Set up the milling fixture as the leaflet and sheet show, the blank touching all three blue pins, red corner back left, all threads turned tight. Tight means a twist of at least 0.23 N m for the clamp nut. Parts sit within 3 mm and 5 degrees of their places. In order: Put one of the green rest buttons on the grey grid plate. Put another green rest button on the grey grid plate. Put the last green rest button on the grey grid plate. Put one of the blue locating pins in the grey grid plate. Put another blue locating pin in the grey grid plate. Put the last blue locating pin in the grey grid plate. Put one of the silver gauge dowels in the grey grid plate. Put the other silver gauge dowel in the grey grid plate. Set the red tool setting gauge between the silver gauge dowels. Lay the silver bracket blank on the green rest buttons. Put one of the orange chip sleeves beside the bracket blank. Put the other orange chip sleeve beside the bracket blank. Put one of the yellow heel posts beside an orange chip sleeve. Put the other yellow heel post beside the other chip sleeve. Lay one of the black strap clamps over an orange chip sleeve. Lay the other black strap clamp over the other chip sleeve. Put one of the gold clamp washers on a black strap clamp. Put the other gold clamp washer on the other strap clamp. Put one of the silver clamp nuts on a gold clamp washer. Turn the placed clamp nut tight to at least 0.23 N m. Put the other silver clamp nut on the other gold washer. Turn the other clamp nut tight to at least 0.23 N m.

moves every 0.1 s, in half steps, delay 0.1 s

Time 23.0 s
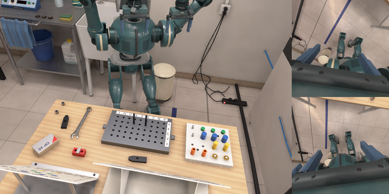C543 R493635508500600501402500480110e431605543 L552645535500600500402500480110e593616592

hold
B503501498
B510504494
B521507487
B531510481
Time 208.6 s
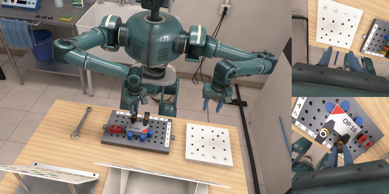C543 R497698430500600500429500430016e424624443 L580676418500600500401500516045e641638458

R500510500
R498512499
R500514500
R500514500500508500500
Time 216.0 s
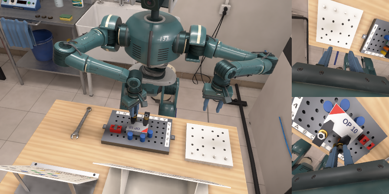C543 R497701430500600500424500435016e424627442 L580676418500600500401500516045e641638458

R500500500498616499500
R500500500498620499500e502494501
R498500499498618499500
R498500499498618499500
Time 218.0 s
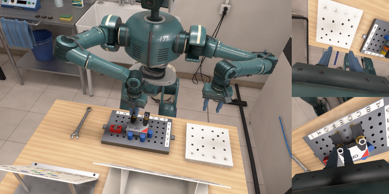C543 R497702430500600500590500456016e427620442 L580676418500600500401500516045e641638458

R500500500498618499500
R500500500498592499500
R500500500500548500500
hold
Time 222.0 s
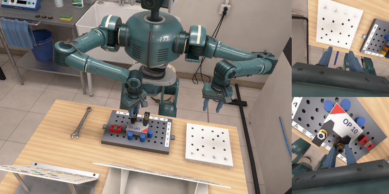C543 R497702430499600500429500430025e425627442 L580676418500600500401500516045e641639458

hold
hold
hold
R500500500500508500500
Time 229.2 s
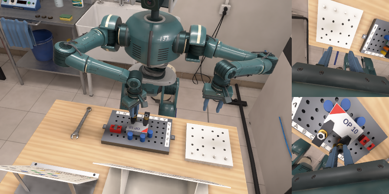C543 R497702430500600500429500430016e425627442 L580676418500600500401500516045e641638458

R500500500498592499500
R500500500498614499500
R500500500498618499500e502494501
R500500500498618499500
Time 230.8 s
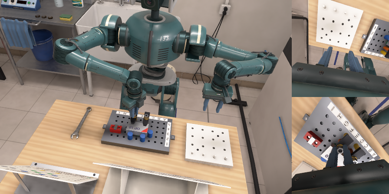C543 R497702430500600501581500559016e426623442 L580676418500600500401500516045e641638458

R500500500497616501500e504488501
R500500500497618501500
R500500500498620499500
R500500500498618499500
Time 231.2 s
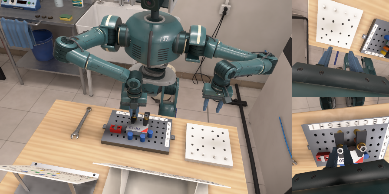C543 R497702430500600500597500477016e427622442 L580676418500600500401500516045e641639458

R500500500500620500500e504486501
R500500500500620500500
R500500500498610499500
R500500500498570499500
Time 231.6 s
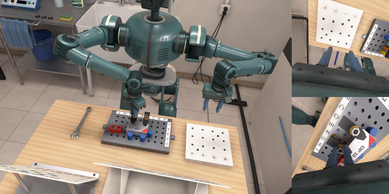C543 R497702430500600500554500416016e427620442 L580676418500600500401500516045e641638458

R500500500500526500500
hold
hold
R500500500500500500510
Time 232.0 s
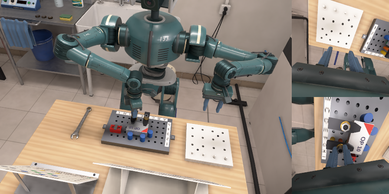C543 R497702430500600500525500403016e428619442 L580676418500600500401500516045e641638458

R500500500500500500509
hold
hold
R500500500500492500500
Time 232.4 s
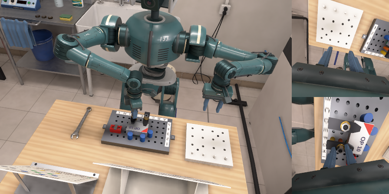C543 R497702430500600500525500403025e428619442 L580676418500600500401500516045e641638458

R500500500500452500500
R500500500500408500500
R500500500502386501500
R500500500502382501500e498504499
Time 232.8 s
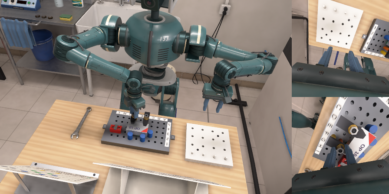C543 R497702430500600500565500424025e427620442 L580676418500600500401500516045e641638458

R500500500500380500500
R500500500500382500500
R500500500502382501500
R498500499500382500500
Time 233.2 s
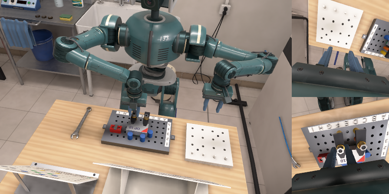C543 R497702430500600500599500512025e426623442 L580676418500600500401500516045e641638458

R500500500500382500500e497504501
R500500500500382500500
R500500500502380501500
R500500500502380501500e500502500
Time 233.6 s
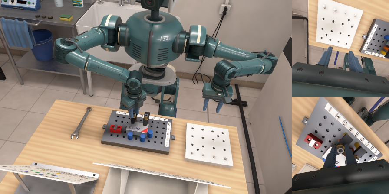C543 R497702430500600500564500577025e426623442 L580676418500600500401500516045e641638458

R500500500500380500500
R500500500500382500500
R500500500500380500500
R500500500500382500500
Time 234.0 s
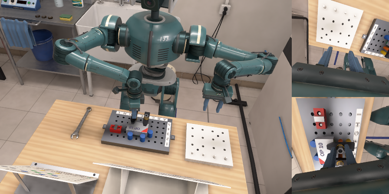C543 R497702430500600500472500596025e425625442 L580676418500600500401500516045e641638458

R500500500502380501500e500498500
R500500500501382503500
R500500500499382502500
R500500500502380501500
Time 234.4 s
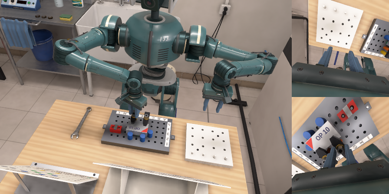C543 R497702430500600500413500550025e425625442 L580676418500600500401500516045e641639458

R500500500502380501500
R500500500502380501500e500498500
R500500500500382500500
R500500500500390500500
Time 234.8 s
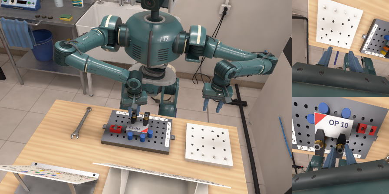C543 R497702430500600500406500465025e425626442 L580676418500600500401500516045e641639458

R500500500502430501500
hold
R500500500500496500500
hold
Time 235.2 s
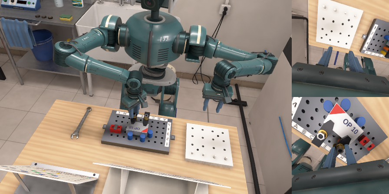C543 R497702430500600500429500430025e425627442 L580676418500600500401500516045e641639458

hold
R500500500500502500475
hold
hold
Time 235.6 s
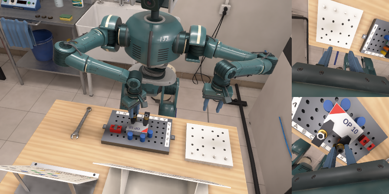C543 R497702430500600500429500430020e425627442 L580676418500600500401500516045e641639458

hold
R500500500500508500500
R500500500500548500500
R500500500500594500500
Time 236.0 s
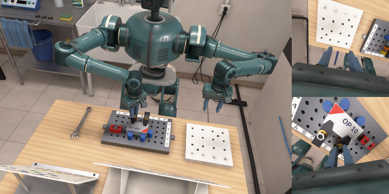C543 R497702430500600500424500434016e425627442 L580676418500600500401500516045e641639458

R500500500498616499500e503494499
R500500500498620499500
R498500499498620499500
R498500499498620499500e502492501
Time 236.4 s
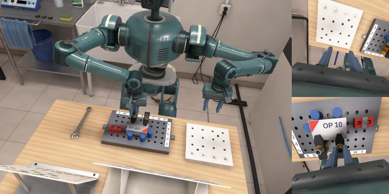C543 R497702430500600500403500523016e425627442 L580676418500600500401500516045e641638458

R498500499498622499500
R498500499498620499500
R498500499498620499500
R498500499498622499500e502492501
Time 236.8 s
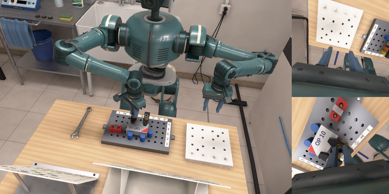C543 R497702430500600500447500585016e425626442 L580676418500600500401500516045e641638458

R498500499498620499500
R498500499498622499500
R498500499497622501500
R498500499497620501500e504488501
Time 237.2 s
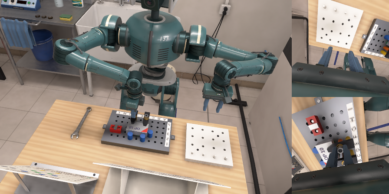C543 R497702430500600501533499595016e425625442 L580676418500600500401500516045e641638458

R498500499498620499500
R497500501498620499500
R499500502498620499500
R499500502500620500500e506492499
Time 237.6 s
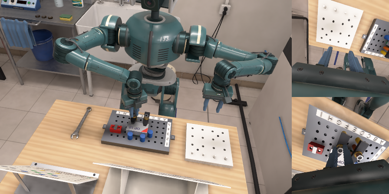C543 R497703430500600500594500535016e426623442 L580676418500600500401500516045e641639458

R500500500500606500500
R500500500500588500500
R500500500500572500500
R500500500500560500500
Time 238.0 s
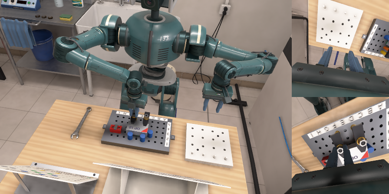C543 R497703430500600500593500464016e426622442 L580676418500600500401500516045e641638458

R500500500500552500500
R500500500500546500500e504490501
R500500500500540500500
R500500500500532500500
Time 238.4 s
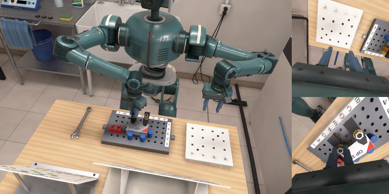C543 R497703430500600500576500435016e427621442 L580676418500600500401500516045e641638458

R500500500500520500500
hold
hold
R500500500500502500510
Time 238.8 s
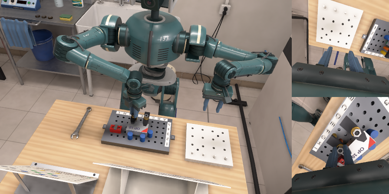C543 R497703430500600500568500427017e427621442 L580676418500600500401500516045e641638458

R500500500500502500509
hold
hold
R500498500
R500482500
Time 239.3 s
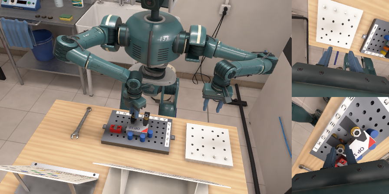C543 R497703430500600500567500426026e427621442 L580676418500600500401500516045e641638458

R499462502500500500505
R489438509
R479420520500500500513
R463418533
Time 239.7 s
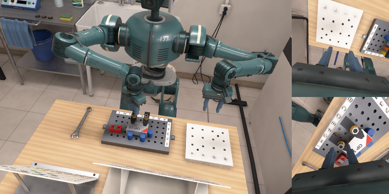C543 R496695431500600500567500426031e425617444 L580676418500600500401500516045e641638458

R453430540500500500505
R459448535
R470464526
R486482513
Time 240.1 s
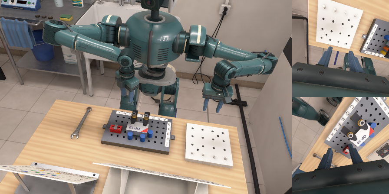C543 R487679438500600500567500426045e413609455 L580676418500600500401500516045e641638458

hold
hold
hold
hold
